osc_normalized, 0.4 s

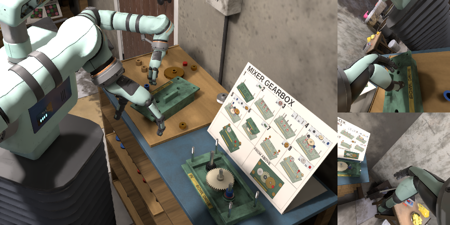R 432 -135 1312, 0 0 -100, 100 0 0, 81, tips 13 -10 103, 18 89 104, 3 90 105. L 202 454 963, 1 0 -100, -20 98 -1, 36, tips 13 -15 104, 20 -63 105, 6 -64 105. Base. Camera 711 -659 1848, -28 70 -65, 93 37 0

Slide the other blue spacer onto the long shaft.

[0.000, 0.000, 0.000, 0.000, 0.000, 0.000, -1.00, 0.000, 0.000, 0.000, 0.000, 0.000, 0.000, 0.000, 0.000, 0.000, -0.373, 0.323, -0.195, 0.001, -0.005, -0.036, 0.12, 0.000, 0.000, 0.000, 0.000, 0.000, 0.000, 0.000, 0.000, 0.000, 0.000, 0.000, 0.000]
